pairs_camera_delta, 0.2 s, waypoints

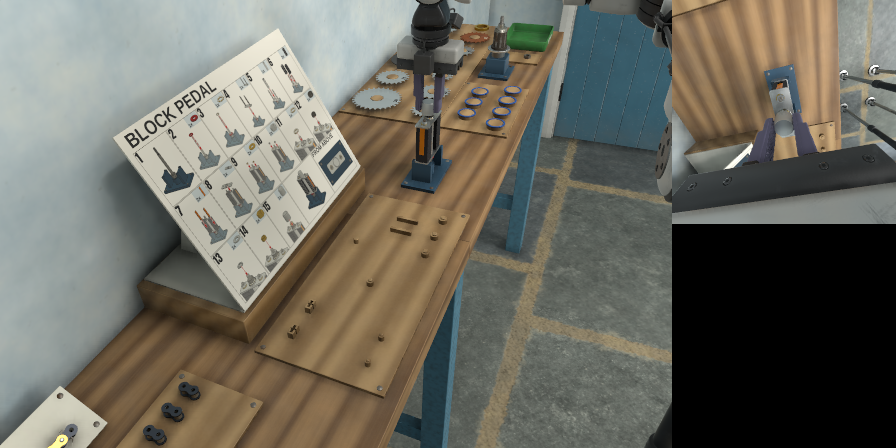R 176 -229 1074, 7 79 61, 90 21 -38, 25. Camera 643, -7 -79 -61

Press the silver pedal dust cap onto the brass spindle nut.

position x=+0 y=+6 z=+4 rotation rx=+0.1 ry=+0.0 rz=+0.0 grip=-24
